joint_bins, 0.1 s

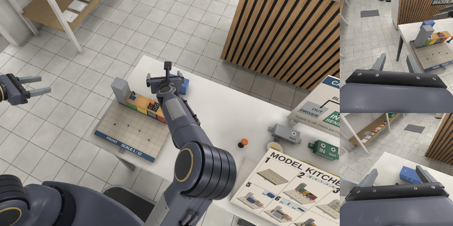R joints -7 52 12 86 45 -7 104, 676 21 986, 70 44 -56, 53 -85 -1, 110. L joints -19 17 -79 120 80 60 47, 417 397 1029, 77 -28 -58, -34 -94 0, 59. Torso joints 533. Base. Camera 237 -212 1687, 38 18 -91, 43 -90 0

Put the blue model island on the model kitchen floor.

117 131 115 125 133 118 142 255 129 129 129 128 129 129 127 136 128 128 128 128
